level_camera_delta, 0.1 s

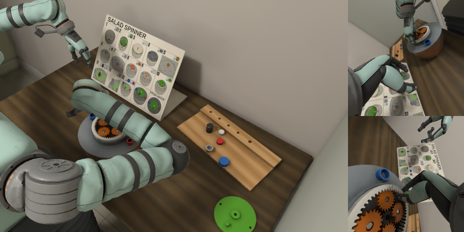R -195 717 677, 28 96 5, -10 -2 99, 0, tips 13 29 105, 14 46 106, 6 38 52. L -315 652 855, 0 100 0, -88 0 48, 24, tips 13 -14 104, 13 -64 105, 6 -36 62. Base. Camera 878, 2 74 68, 100 -3 0

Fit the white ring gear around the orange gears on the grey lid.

R500505501499500500499t501511496i501490496m500500500 L500500500500500500501t500501500i500499500m500500500 B500500500
